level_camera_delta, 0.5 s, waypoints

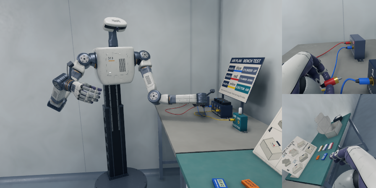R -210 148 939, 94 31 13, 13 3 -99, 96, tips 15 -12 123, 21 106 124, 4 106 125, -13 107 122, -28 104 102. L 454 382 1494, 43 75 50, 36 37 -86, 2, tips 18 -34 106, 18 -57 108, 7 -45 62, -10 -43 56, -22 -41 51. Base. Camera 442, -1 18 98, 100 4 0

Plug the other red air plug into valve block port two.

R500500500 L550518480490533516498t502486493i503514491m500500500r500500500l500500500 B500500500
